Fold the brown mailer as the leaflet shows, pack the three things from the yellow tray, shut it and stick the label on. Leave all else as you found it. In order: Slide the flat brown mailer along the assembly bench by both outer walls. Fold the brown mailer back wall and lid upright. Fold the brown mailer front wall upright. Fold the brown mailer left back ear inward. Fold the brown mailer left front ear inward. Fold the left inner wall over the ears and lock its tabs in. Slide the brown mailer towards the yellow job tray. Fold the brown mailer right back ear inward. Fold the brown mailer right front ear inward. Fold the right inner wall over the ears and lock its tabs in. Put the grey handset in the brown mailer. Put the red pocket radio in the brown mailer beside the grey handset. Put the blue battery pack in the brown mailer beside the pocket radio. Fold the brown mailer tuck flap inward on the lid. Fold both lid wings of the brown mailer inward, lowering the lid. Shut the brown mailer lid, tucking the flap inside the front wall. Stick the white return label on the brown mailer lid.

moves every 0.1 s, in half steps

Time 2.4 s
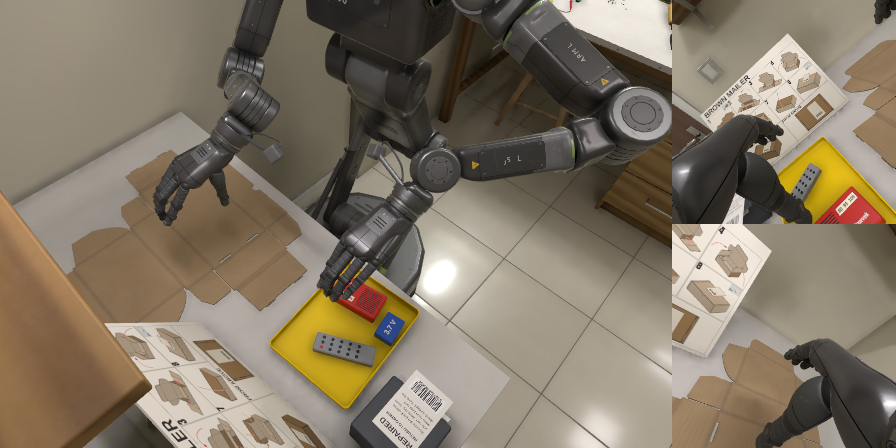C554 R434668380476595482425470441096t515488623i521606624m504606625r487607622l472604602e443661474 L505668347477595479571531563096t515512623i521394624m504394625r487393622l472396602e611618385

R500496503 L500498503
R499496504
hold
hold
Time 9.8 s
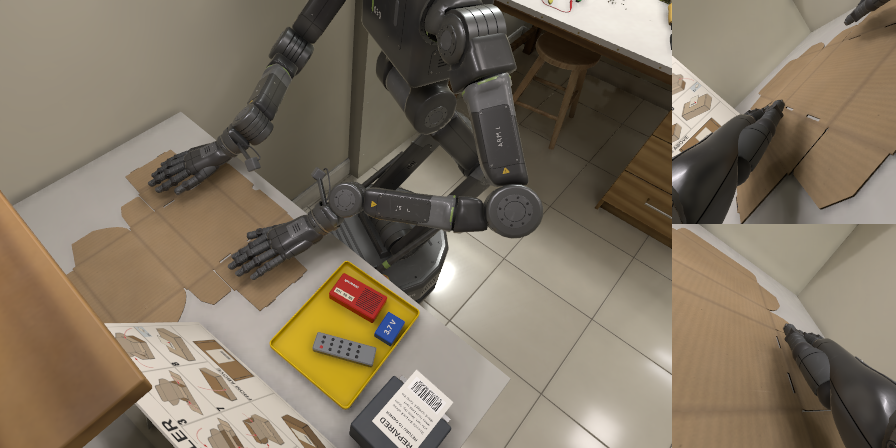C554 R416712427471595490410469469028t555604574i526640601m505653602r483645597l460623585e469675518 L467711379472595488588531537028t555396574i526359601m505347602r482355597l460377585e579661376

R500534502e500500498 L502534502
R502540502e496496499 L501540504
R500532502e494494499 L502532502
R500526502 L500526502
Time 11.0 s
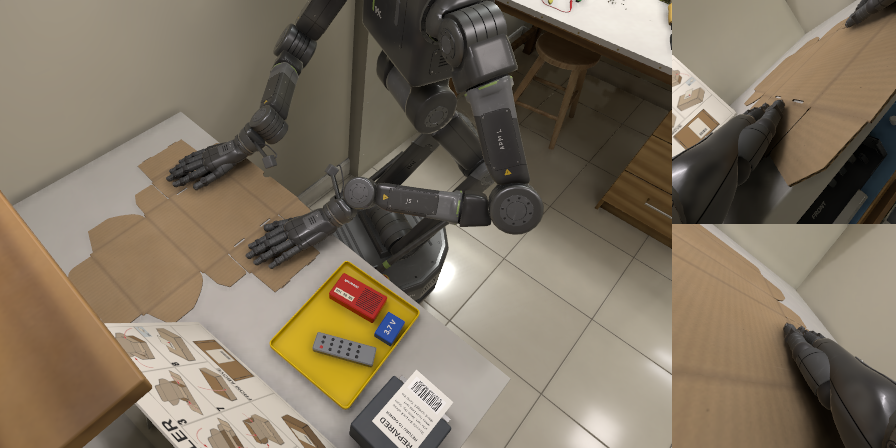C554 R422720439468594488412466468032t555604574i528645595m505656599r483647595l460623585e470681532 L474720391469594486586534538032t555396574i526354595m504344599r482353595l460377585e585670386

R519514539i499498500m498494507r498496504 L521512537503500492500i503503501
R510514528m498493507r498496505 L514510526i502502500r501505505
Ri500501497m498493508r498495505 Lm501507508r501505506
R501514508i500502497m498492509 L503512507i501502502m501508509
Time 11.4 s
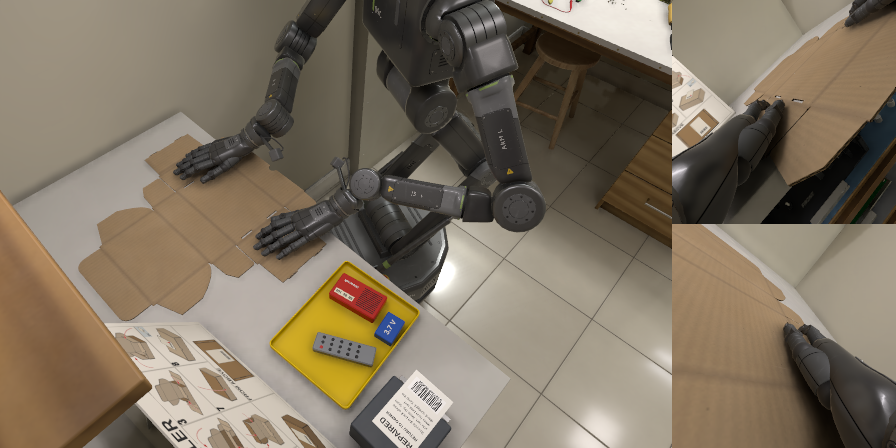C554 R425720443468594488412466467032t555604574i527645593m505656598r483647595l460623585e470681536 L477720396469594486586534538031t555396574i528356593m504344599r482354595l460377585e588671388

Ri500498502m498493508 Lm501509510r501505506
Ri500498504m498491509r499494507 L503512507i500502503r501506507
R504514515i500498505m498491510 L508512513m501510511e497496493
R510514526r499493508 L515512524i499502504m501510511r501506507e502498498
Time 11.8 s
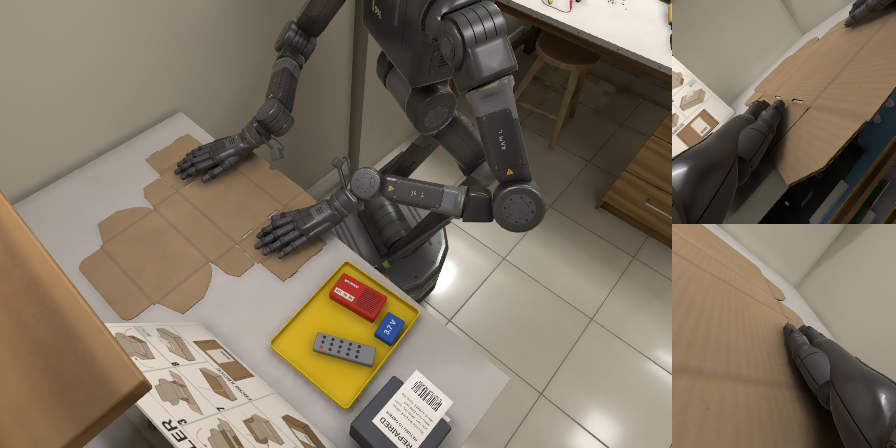C554 R425720444468594488412466467032t555604574i527645594m504656599r482647596l460623585e470682537 L478720397469594486586534538031t555396574i528356594m504344599r482354596l460377585e588671388

R519514537 L521512535503500492500m501511511e507502507
R520514541501502492500i499497504m498490511 L524512542m501511511
R522516544m498490511r499493507 L526514544i499503504m502511511
R522516544503502492500m498490511r499493507 L526514542r502505505
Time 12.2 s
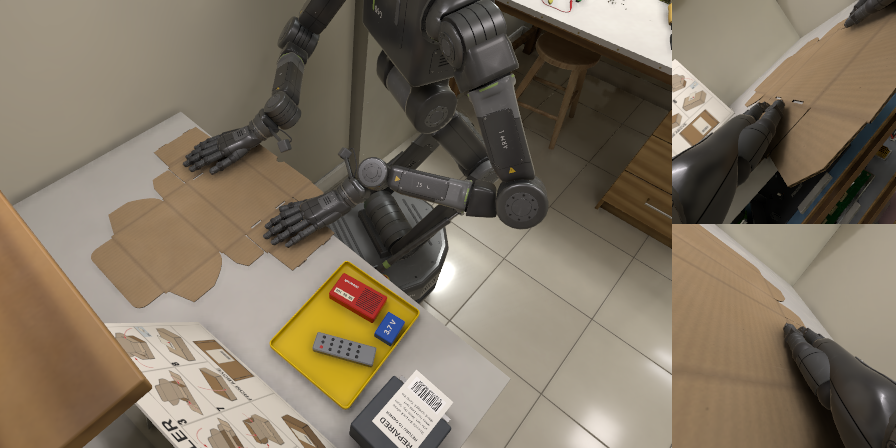C554 R429720450468594487412465467031t555604574i527645596m504655600r482646597l460623585e471683544 L481720403469594485586535539030t555396574i527356596m504346601r482355597l460377585e591673391

R520516541m498489511 L525514540i499503504m502511511
R517516537m498489511 L521514535
R510518526r499494507 L515514524i499503504m502511511r502505505
R506518515 Li499502503
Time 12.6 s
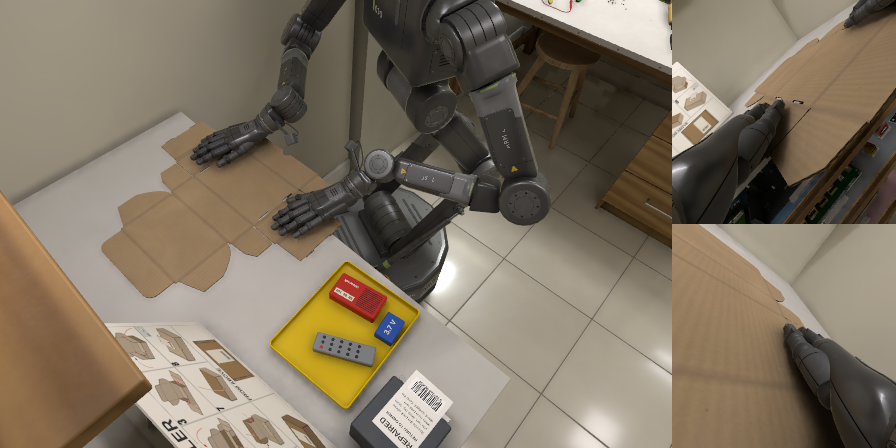C554 R432720456467594488413465466030t555604574i527644596m505654601r482645598l460623585e473684550 L485720409468594485585535539030t555396574i527357597m504346601r482356598l460377585e594674395

Rm498489511 Lm502511511r502505505
Rr499494506
R501518506501502490500r499495505 Li499502502m503511512
Re518514501 Li499502503
Rr499494506e545530496
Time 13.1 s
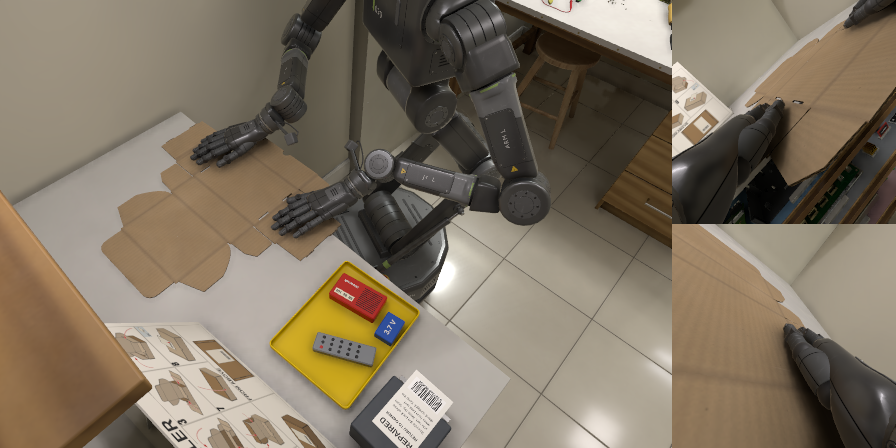C554 R432720456467594487413465466030t555604574i527644596m504654601r482645597l460623585e474685550 L485720409468594485585535538030t555396574i527356597m504346602r482356598l460377585e594674395

R503516507i500498501m498488512e566538489 Li500502502m503510510r502505505
Re575538485 L503516505505500491500i499504504
Ri500498502e578536479
Re580532475 L503516505i500502502r502504505
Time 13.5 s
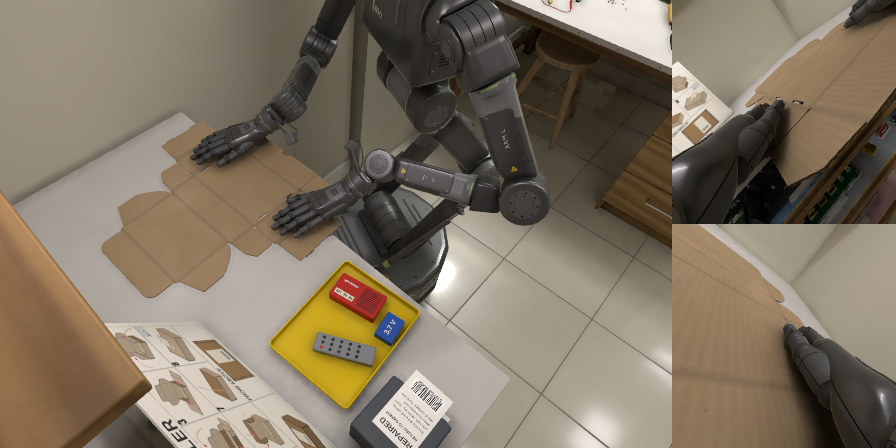C554 R432720456468594487413465466030t555604574i527644596m504654601r482645598l460623585e488692547 L485720409468594485585535539030t555396574i527357597m504346602r483356598l460377585e594674395

Ri500499502m499488512e579526471 Lm503511511
Ri500498503e569518472 Lr502505506
R501520508 Lr501505505
Rr500495505 Li499502502
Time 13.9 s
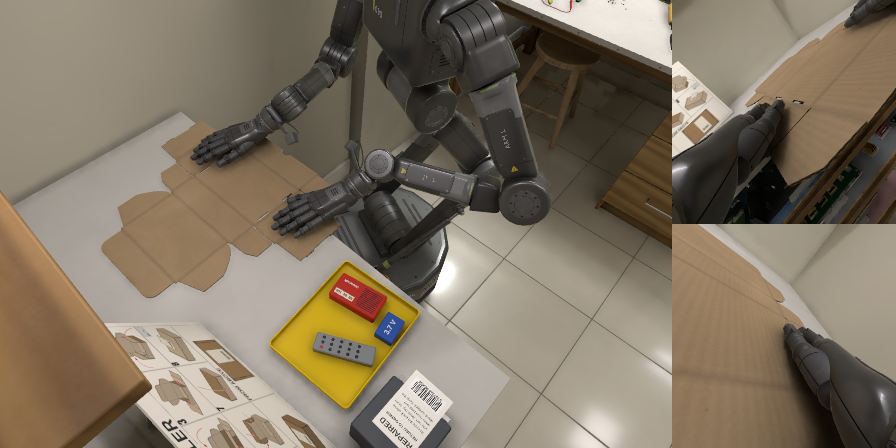C554 R432720456468594487413465466030t555604574i527644597m504654601r482645598l460623585e500696543 L485720409468594485585535539030t555396574i527356597m504346602r483355598l460377585e594674395

Ri500498502m499487512 Lm503511510
Ri500498501 Lr501504505
Lm503512511
R507500509503502490500i500498502e494500501 L503496505
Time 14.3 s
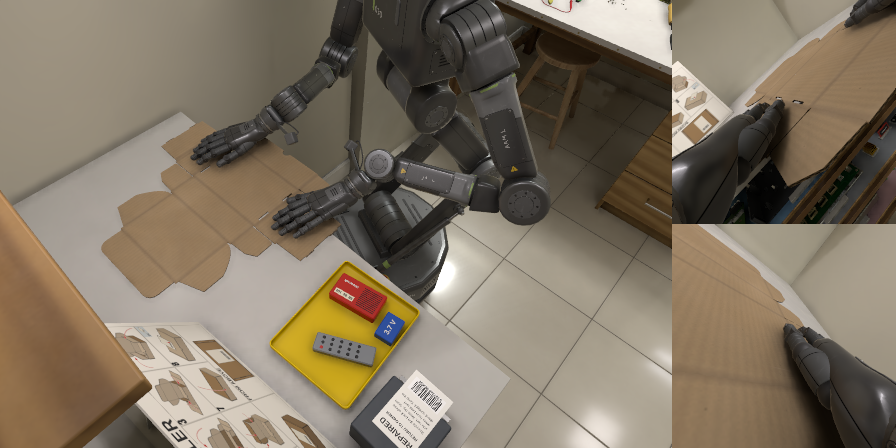C554 R432720456467594487413465466030t555604574i527643596m504654601r482644598l460623585e500696543 L485720409468594485585535539030t555396574i527356596m504346601r483355598l460377585e594674395

R512470512i500497503e470494512 L503464505r501504504
R536456519503496492500i500499502m499488512e461490533 L491432495504500488500m502511511r500503503
R568468530501488494500i500501499m500493506r500502499e490494555 L473412480504500486500i500499499m501508506r499499498
R595490540501484496500i500502498m501506495r500504496e540504562 L451418463505500482500m498494495r499496496
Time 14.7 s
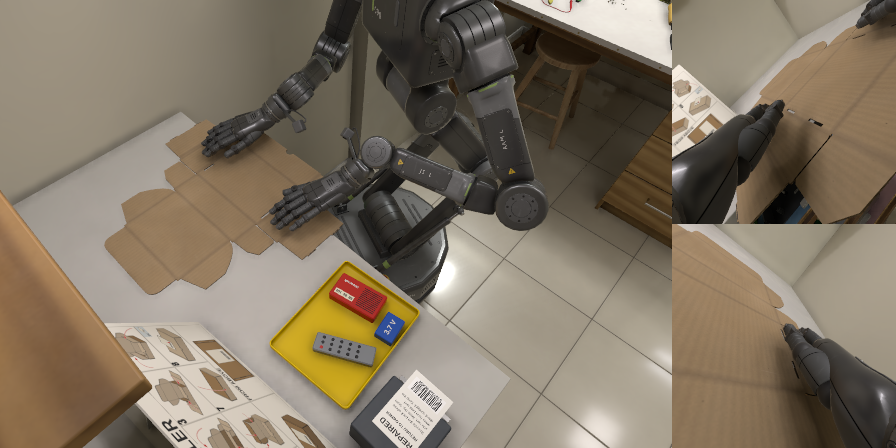C554 R440713460470595487413468463023t555604574i527642598m503641614r482641602l460623585e496695550 L483708408474596487587529540023t555396574i526358598m507358613r483359602l460377585e588671388

R607498544500482498500m501509492r501504496 L433440448505500477500m498491492
R607498542500482498500m501510491 L418458436508498471500m498491492r499498497
R605498541500482498500m501506494r500501498 L413466433508498471500m499494494
R594506538500484498500m500503496 L409466430508500471500
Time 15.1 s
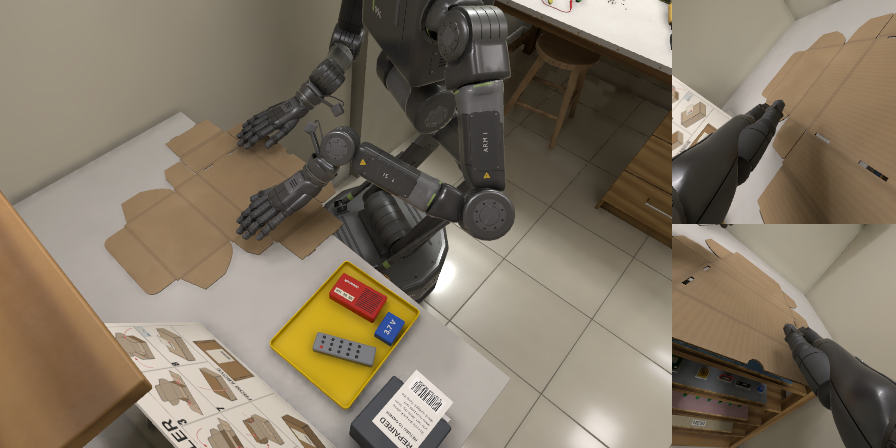C554 R463713468473595484418468452029t555604574i527643597m504652604r483645598l460623585e508695564 L469698395493599492590510542028t555396574i526357597m505349604r482356598l460377585e566670380

R572518531500488498500e533490553 L411468433508500471500
R546520521500492498500 L411468433506498473500
R521512511 L411468433506498473500
R504504503500500500500 L413470433506498473500
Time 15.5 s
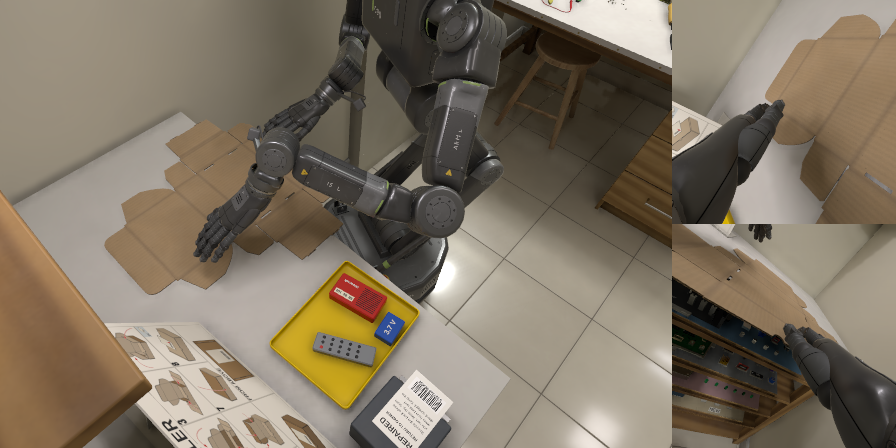C554 R474716472474595482421469447029t555604574i527643597m504653602r482644597l460623585e513693572 L454693383511599497590491542029t555396574i526357597m505347602r482355597l460377585e541665379

R498500500 L411470431506498473500
L417472433506498475500
L428474441505498479500
L436478450503500480500
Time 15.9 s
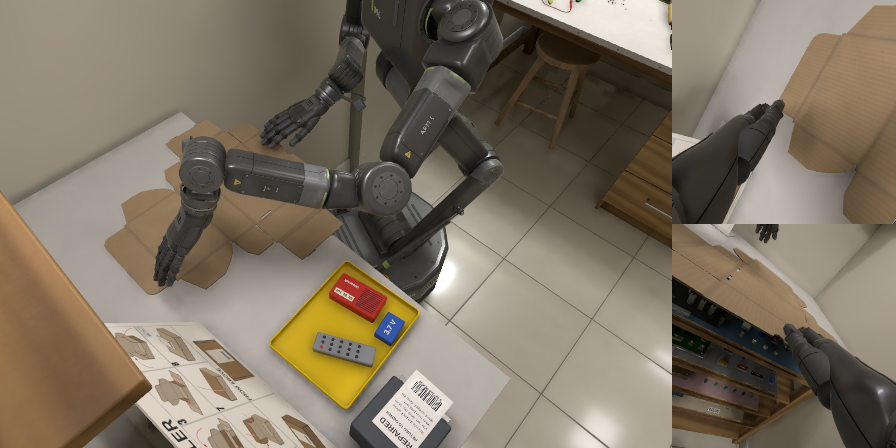C554 R474716472474595482421469447029t555604574i527643597m504653602r482645597l460623585e513694572 L437687369531595502586471542029t555396574i526357597m505347602r482355597l460377585e516652383

L447480458502500484500
L456484465500498488500
L466490469499498490500
L481494481
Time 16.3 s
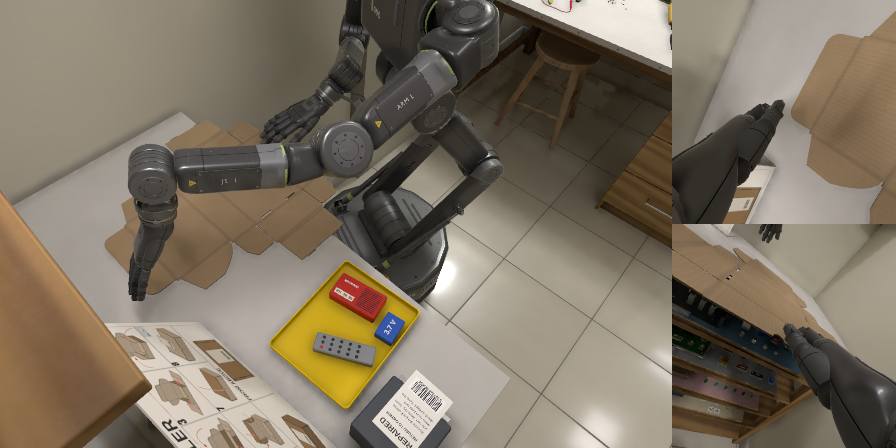C554 R474716472474595482421469447029t555604574i527643597m504653602r482645597l460623585e513694572 L427683361542590505582459541029t555396574i526357597m505347602r482355597l460377585e498636391

L493496493
hold
hold
hold
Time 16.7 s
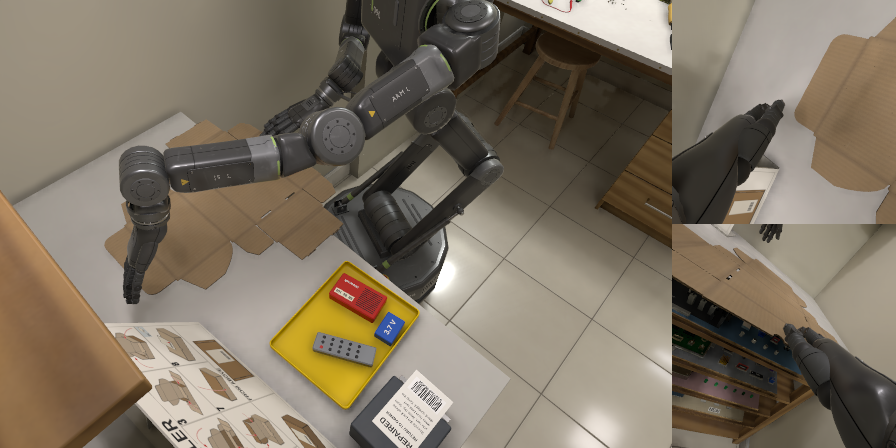C554 R474716472474595482421469447029t555604574i527643597m504653602r482645597l460623585e513694572 L425682359544590505581458541029t555396574i526357597m505347602r482355597l460377585e497633393

hold
Lt503501501i500501501
Lt518516510i499508509m500505505r501501502
Lt522544528i497519518m499519515r502508509l502503503
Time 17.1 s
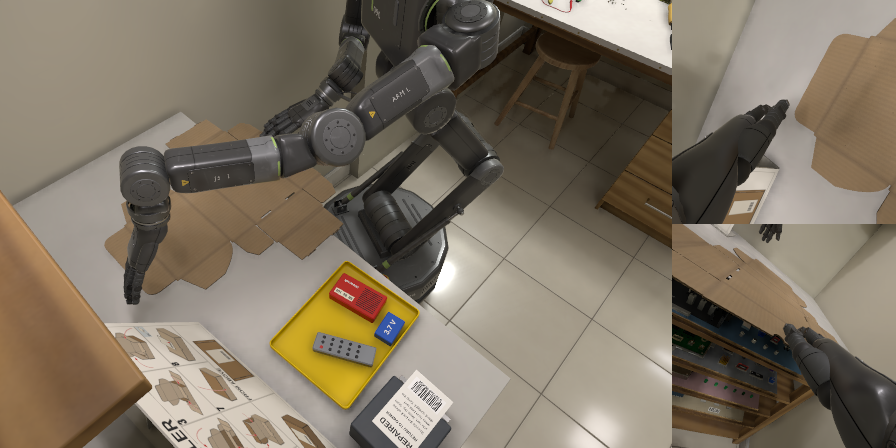C554 R474716472474595482421469447029t555604574i527643597m504653602r482645597l460623585e513694572 L425683359543590505581459541033t566404579i526361602m505349605r482356598l460377585e497634393

Lt503573543i496527521m499531519r504521517l505508509
Lt462590542i496526517m499537517r504526519l509514514
Lt442577524m500525509r503529515l510515513
Lt455542508i499511505m500516504
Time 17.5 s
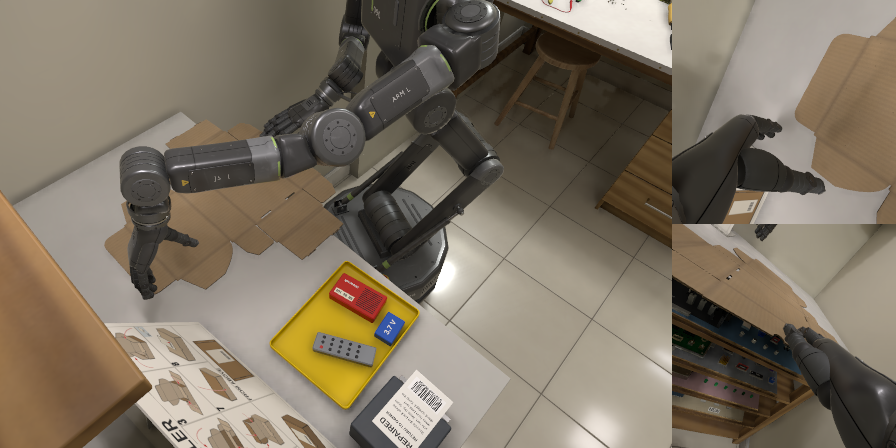C554 R474716472474595482421469447029t555604574i527643597m504653602r482645597l460623585e513694572 L425683359543590505581459541095t532499626i521389622m504388625r487387620l470392600e497634393

Lt479522497m500507501l503506504
Lt490509497
R502502500 L502504502t493497500i500506502m500507500r500506501l501504503
R507512495500502500500 L503518505t495488501i500511502m500511500r500511501l501507504
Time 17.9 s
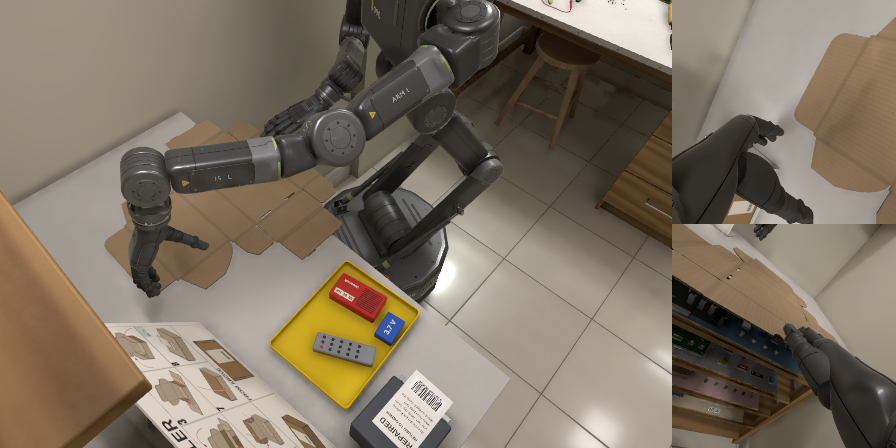C554 R474717472474595482421469447029t555604574i527643597m504653602r482645597l460623585e513694572 L425684359543590505581459541096t516508624i521397625m504396625r487396622l472397603e497634393

R509518493 L505530507500502500500t498485501i500511501m500512500r500513500l501508504
R507518497500502500500 L505534509t500488500i500511500m500512500r500511500l501507503
R502516500 L505536509500502500500t500490499i500509499m500512500r500511500l501508503
R500518502m501499502 L503532507t500489500i500510500m500512500r500512500l500508503
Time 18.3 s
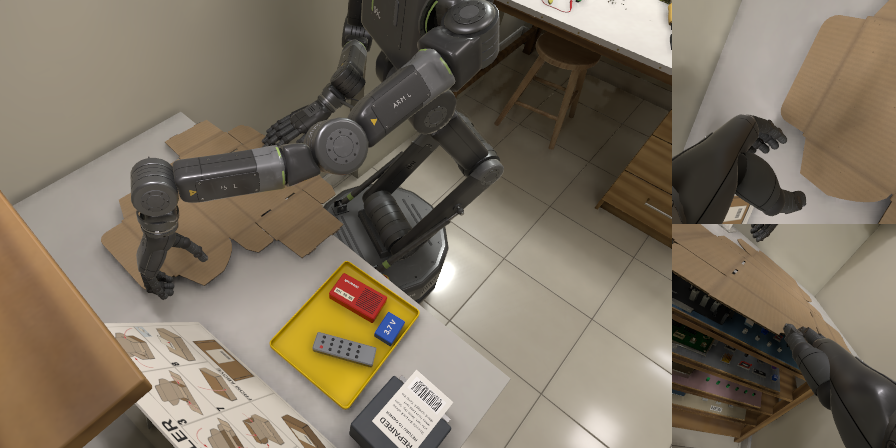C554 R475720471474595483420469448030t555604574i527643597m504654601r482645597l460623585e515694571 L426691361544590504582458540065t515492624i521411625m504412625r487411622l473407608e498638393

R500514502 L503530507t500494500i500511500m500512500r500512500l500511502
L503528507t500495500i500505500m500505500r500505500
L503528505t500497500i500504500m500505500r500505500
Rm501499501 L503528505t500501500i500501500m500501500l500503500
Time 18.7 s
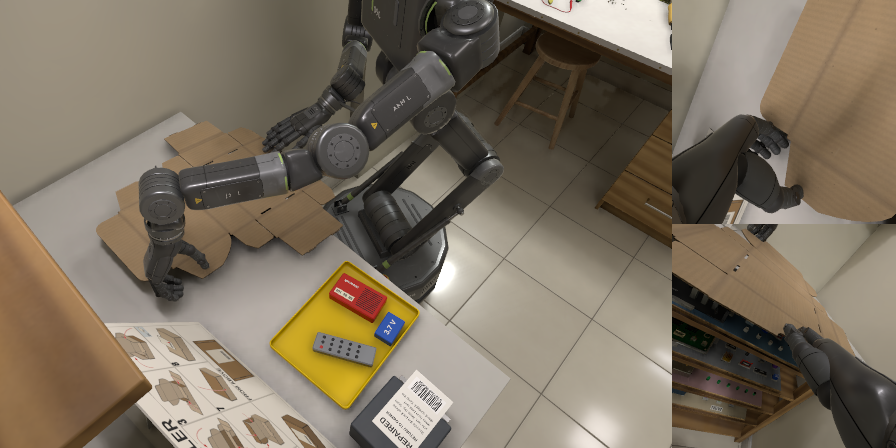C554 R475722471474595483421469448030t555604574i527643597m504655601r482645597l460623585e516694571 L427697361544590504582458540052t515486624i521419626m504420626r487419622l473417609e499642393

Rm501498502 L505524507t500494499i500505499m500503499
L510518512t501484498i500510499m500506499l500502500
Rm501497503 L516510516t501477496i500513499m500507499
L518506519t500504501i500498501m500499501
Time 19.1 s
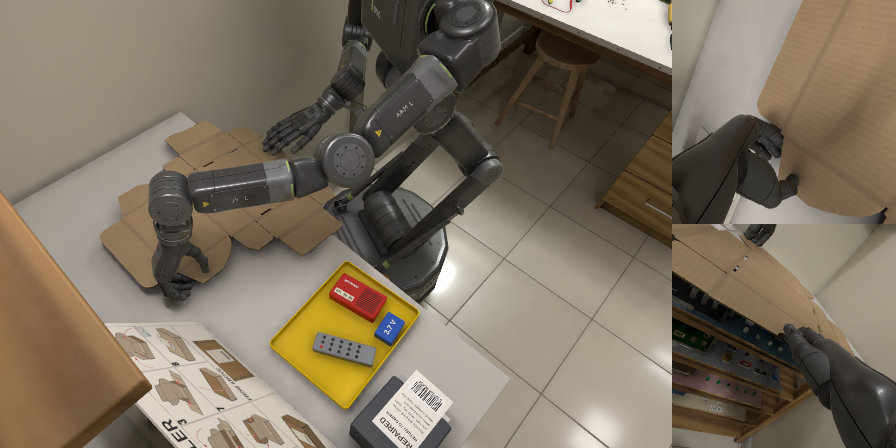C554 R475722471474595482421468448030t555604574i527643597m504655600r482645597l460623585e516694571 L429701364543590504582459540026t516470622i521430625m504427625r487422622l473419609e502647392

R500496500m501497504 L516502516t499513502i500494501m500496501
R500486500m501497504 L508500511t499518502i500492500
R498476500 Lt500506500
R495470495m501498502
